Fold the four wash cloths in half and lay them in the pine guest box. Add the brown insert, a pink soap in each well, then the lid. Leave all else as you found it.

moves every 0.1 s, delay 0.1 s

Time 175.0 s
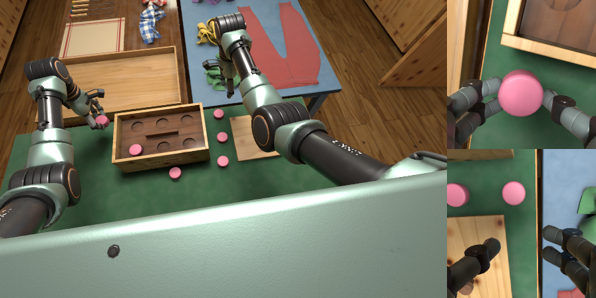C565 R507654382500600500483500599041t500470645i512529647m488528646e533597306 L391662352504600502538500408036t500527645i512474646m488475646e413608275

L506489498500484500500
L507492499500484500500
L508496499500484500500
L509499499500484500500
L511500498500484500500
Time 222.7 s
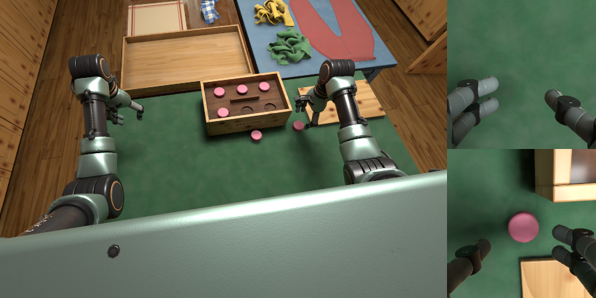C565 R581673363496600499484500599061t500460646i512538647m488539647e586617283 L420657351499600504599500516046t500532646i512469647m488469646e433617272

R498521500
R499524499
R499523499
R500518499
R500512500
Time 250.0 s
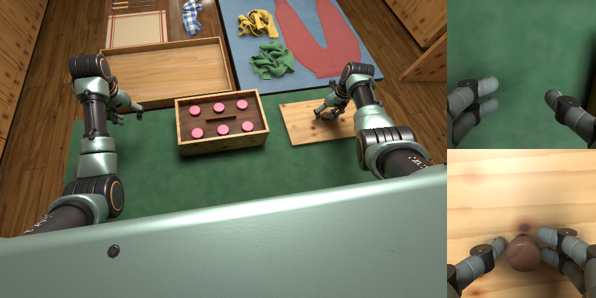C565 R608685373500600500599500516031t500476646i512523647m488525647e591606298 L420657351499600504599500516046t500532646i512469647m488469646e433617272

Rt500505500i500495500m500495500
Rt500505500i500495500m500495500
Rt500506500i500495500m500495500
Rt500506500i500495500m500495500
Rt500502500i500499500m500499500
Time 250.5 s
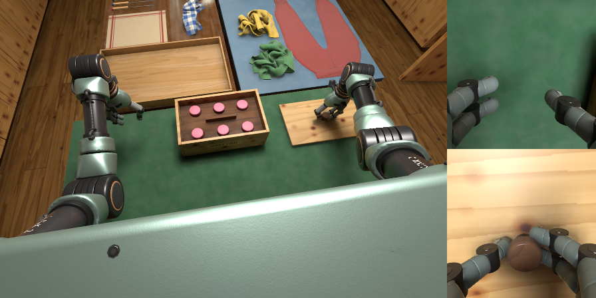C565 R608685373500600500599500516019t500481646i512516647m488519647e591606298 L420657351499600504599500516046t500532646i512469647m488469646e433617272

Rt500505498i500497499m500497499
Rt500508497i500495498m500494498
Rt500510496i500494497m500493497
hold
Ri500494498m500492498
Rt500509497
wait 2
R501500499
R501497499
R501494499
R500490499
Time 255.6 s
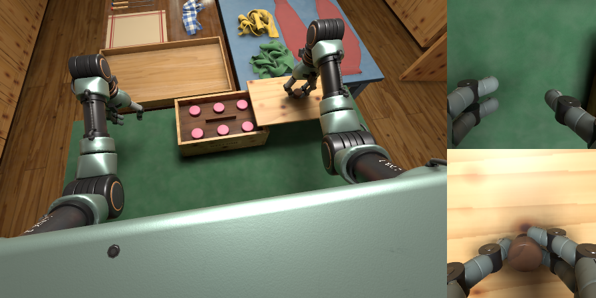C565 R567652375500600500599500516015t500483646i512514646m488518647e574612297 L420657351499600504599500516046t500532646i512469647m488469646e433617271

R474498500
R474498500
R474498500
R474499499
R474499499
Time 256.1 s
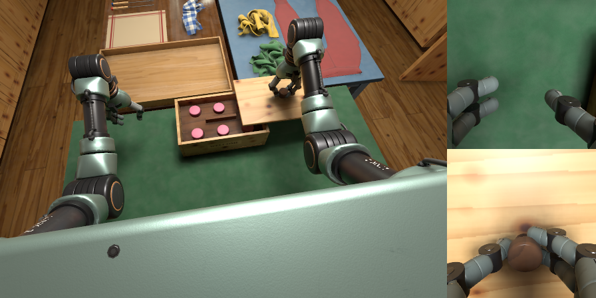C565 R554652376500600500599500516015t500483646i512514646m488518647e564612298 L420657351499600504599500516046t500532646i512469647m488469646e433617271

R474499499
R473498500
R473498500
R473498500
R473499499
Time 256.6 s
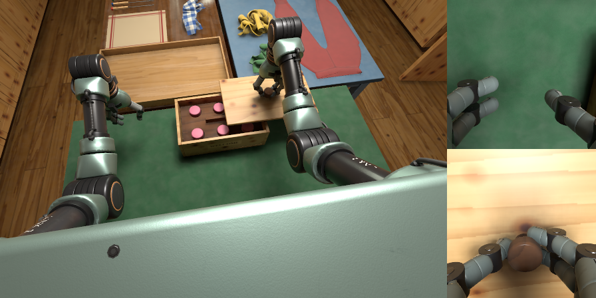C565 R541652376500600500599500516015t500483646i512514646m488518647e554611299 L420657351499600504599500516046t500532646i512469647m488469646e433617271

R473499499
R472499498
R473498499
R478498499
R485499499
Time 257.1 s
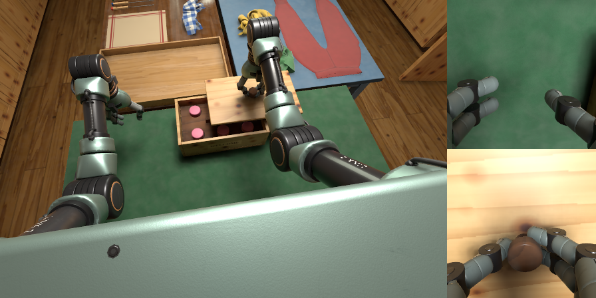C565 R528652376500600500599500516015t500483646i512514646m488518647e544609299 L420657351499600504599500516046t500532646i512469647m488469646e433617271

R493499498
R498499499
hold
hold
hold
hold
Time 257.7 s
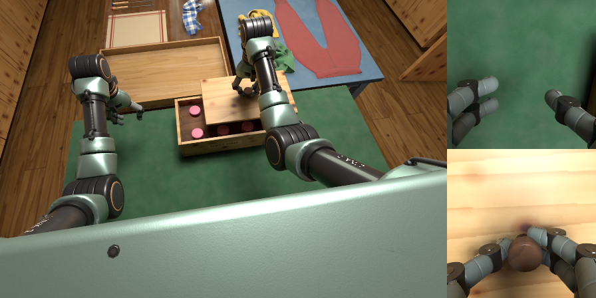C565 R524652376500600500599500516015t500483646i512514646m488518647e541608299 L420657351499600504599500516046t500532646i512469647m488469646e433617271

R502499498
hold
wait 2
B500501500
B497509500
B491523500
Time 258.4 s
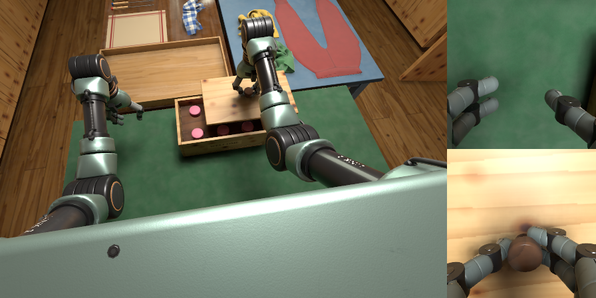C565 R524652376500600500599500516015t500483646i512514646m488518647e541608299 L420657351499600504599500516046t500532646i512469647m488469646e433617271

B485537500
B480547500
R494496495 B480549501
B482543501
B488532501
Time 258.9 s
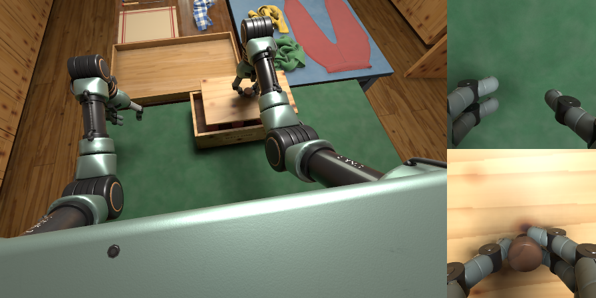C565 R524652376500600500599500516015t500483646i512514646m488518647e542608299 L420657351500600504599500516046t500532646i512469647m488469646e434617271

Rt500508497i500495498m500490496 B494515500
hold
hold
hold
hold
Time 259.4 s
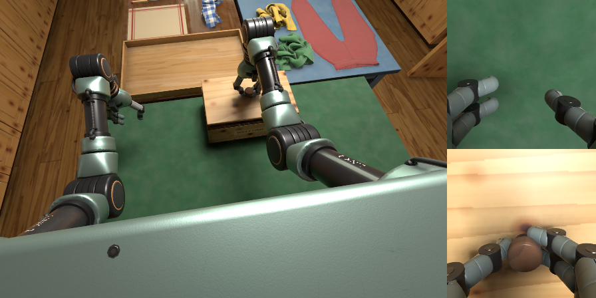C565 R525652377500600500599500516015t500483646i512514646m488517647e543608300 L420657351500600504599500516046t500532646i512469647m488469646e435617272

hold
hold
hold
hold
hold
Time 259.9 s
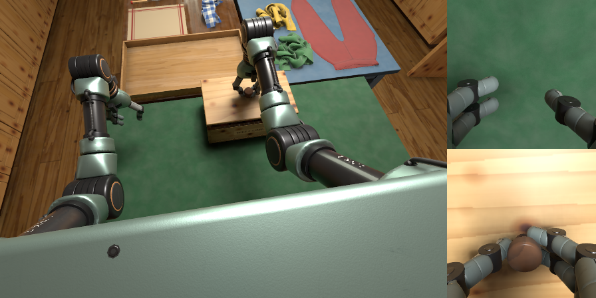C565 R525652376500600500599500516015t500483646i512514646m488517647e542608299 L420657351500600504599500516046t500532646i512469647m488469646e434617272

hold
R499502498
R499506498
R499508499
R500508499500499500500
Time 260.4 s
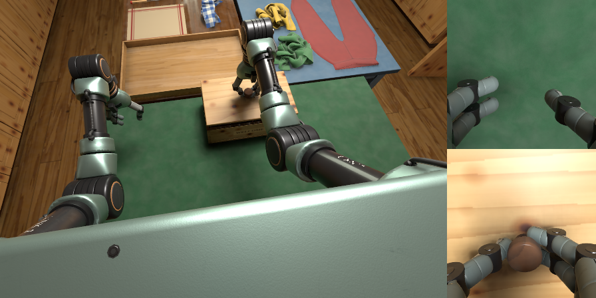C565 R524653376500600500599500516015t500483646i512514646m488517647e542608299 L420657351500600504599500516046t500532646i512469647m488469646e433617272

R500508499
R500507499
R500504499
hold
hold
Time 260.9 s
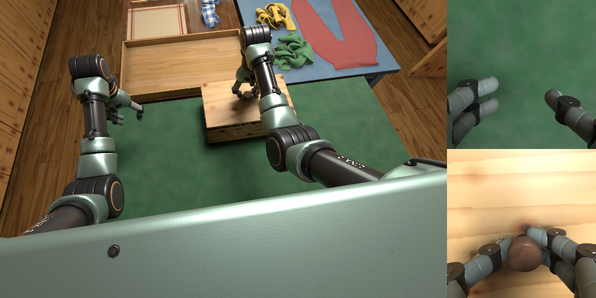C565 R524657376500600500599500517015t500483646i512514646m488517647e542609299 L420657351499600504599500516046t500532646i512469647m488469646e433617271

hold
R500501499
R500503499
R500504499
R500504499
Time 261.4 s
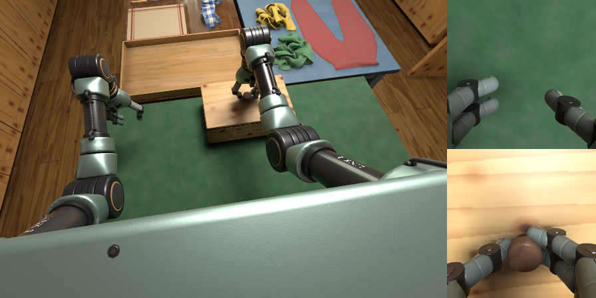C565 R524659376500600500599500517015t500483646i512514646m488517647e542609299 L420657351499600504599500516046t500532646i512469647m488469646e433617271

R500505499
R500504499
R500504499
hold
hold
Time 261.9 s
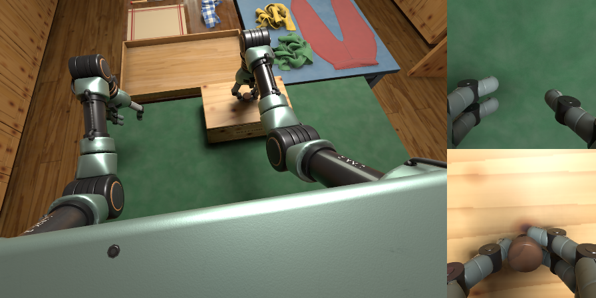C565 R524660377500600500599500517015t500484645i512514646m488518646e542609300 L420657351499600504599500516046t500532646i512469647m488469646e433617272

R500502499t500504499i500497500m500495499
R500499499t500499500i500499500m500499500
R500498499t500498500i500502500m500501500
Rt500497500i500503500m500503500
Rt500497500i500504500m500504500
Rt500493500i500510500m500508500
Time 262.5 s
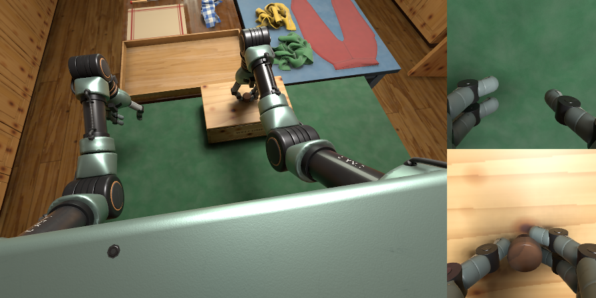C565 R524659376500600500599500517021t500480646i512516647m488520647e542609299 L420657351500600504599500516046t500532646i512469647m488469646e433617271

R501500498t500485500i500518499m500517499
Rt500479500i500525499m500522499
Rt500475500i500526500m500525500
Rt500474500i500526500m500525500
Rt500473499i500522500m500524500
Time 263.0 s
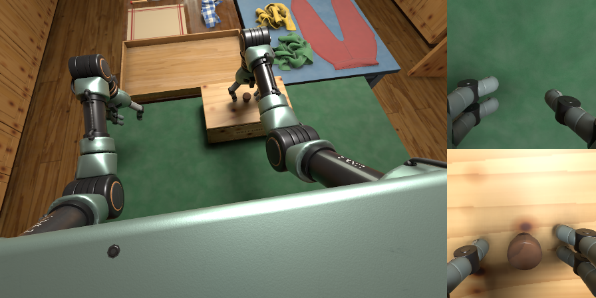C565 R524659376500600500599500517075t500454646i512545647m488547647e542609299 L420657351500600504599500516046t500532646i512469647m488469646e433617272

Rt500477500i500520501m500518501
Rt500484499m500510500
Ri500510499m500508499
Rt500497499
Ri500504499
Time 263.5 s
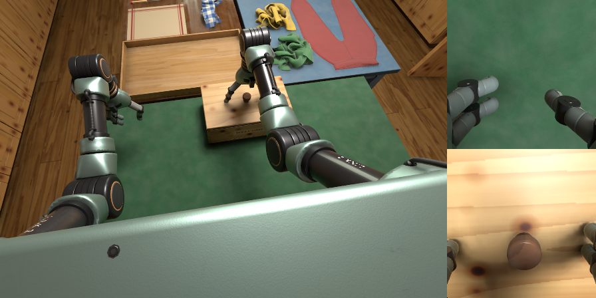C565 R524659376500600500599500517126t500426646i512571647m488571647e542609299 L420657351500600504599500516046t500532646i512469647m488469646e433617272

R500497499t500499500
R501487499
R501477499
R502472499
R505473499
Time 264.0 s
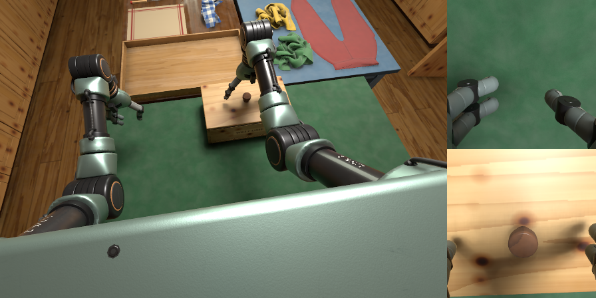C565 R524653376500600500599500517126t500424645i512574646m488573647e541608299 L420657351500600504599500516046t500532646i512469647m488469646e433617272

R512481499
R522489498
R533494497
R540494497
R545496496
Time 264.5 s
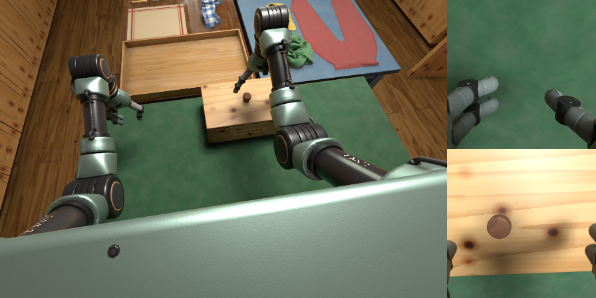C565 R532645376500600500599500517126t500425645i512574646m488573647e546609300 L420657351500600504599500516046t500532646i512469647m488469646e433617272

R546498496
R544499497
R541500497
R537501497
R537501497
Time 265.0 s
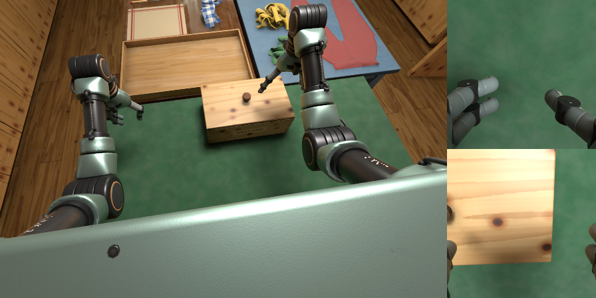C565 R556644375500600500599500517126t500425645i512574646m488574646e563611300 L420657351500600504599500516046t500532646i512469647m488469646e433617272

R537501498
R538502498
R537503498
R537503498
R537504498
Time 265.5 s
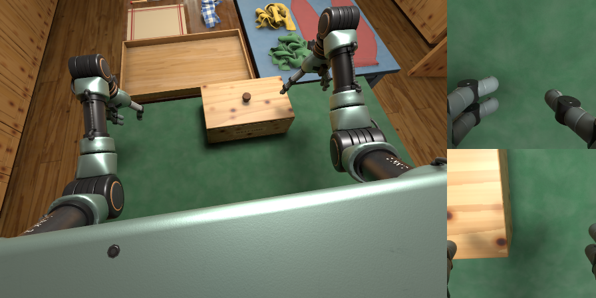C565 R575645375500600500599500517126t500425645i512574646m488574646e578610298 L420657351499600504599500516046t500532646i512469647m488469646e433617272

R536504498
R537505498
R533506499
R526505498
R517504499
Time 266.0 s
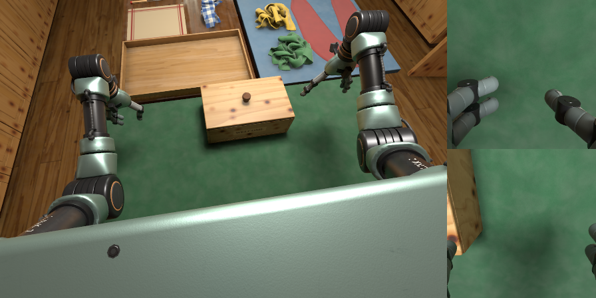C565 R593647375500600500599500517126t500425645i512574646m488574646e591606297 L419657351499600504599500516046t500532646i512469647m488469646e433617272

R508502498
hold
hold
R499500499
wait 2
R498500499
hold
